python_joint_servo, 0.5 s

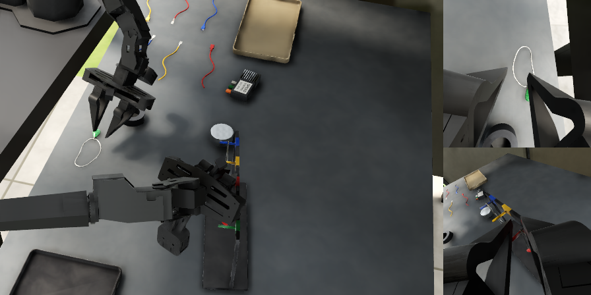R joints 28 57 36 52 48 116, 638 -32 159, 30 82 -49, 94 -35 -1, 13. L joints 40 25 103 43 48 88, 345 99 54, -18 -52 -84, -97 25 5, 28. Camera 788 -796 1034, -15 68 -72, 96 28 7
right.servo_j([0.483, 0.996, 0.627, 0.915, 0.834, 2.021])
right.gripper.move(0.013)
left.servo_j([0.691, 0.432, 1.795, 0.755, 0.846, 1.532])
left.gripper.move(0.028)

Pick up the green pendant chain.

right.servo_j([0.483, 0.996, 0.626, 0.916, 0.835, 2.021])
left.servo_j([0.725, 0.467, 1.761, 0.764, 0.821, 1.552])
left.gripper.move(0.016)
